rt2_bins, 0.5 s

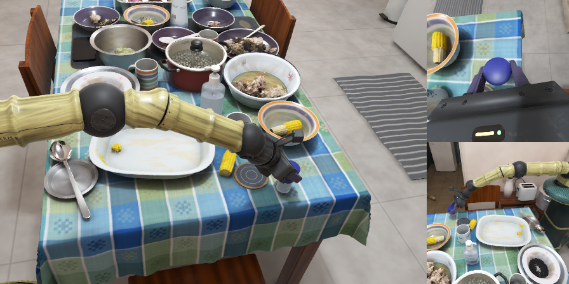R 894 50 826, 68 13 -72, 21 -98 2, 51. Camera 488 -512 1549, 22 68 -70, 97 -23 8

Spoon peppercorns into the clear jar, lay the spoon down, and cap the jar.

0 129 128 124 128 129 128 161
